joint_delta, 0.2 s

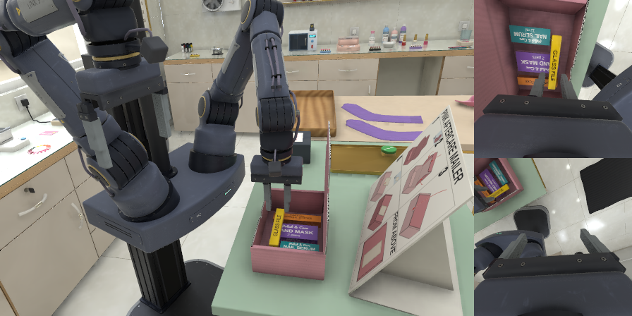R joints 7 -10 8 91 -19 99 -2, 310 -321 347, 0 0 -100, 0 -100 0, 110. L joints -32 43 8 96 -25 57 -14, 405 -44 91, 0 0 -100, -93 -36 0, 31. Torso joints 478. Base. Camera 715 -615 545, -53 72 -45, 83 56 -7

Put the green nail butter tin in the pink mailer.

R500500501500500500501500 L529422496556509512487500 B500500500
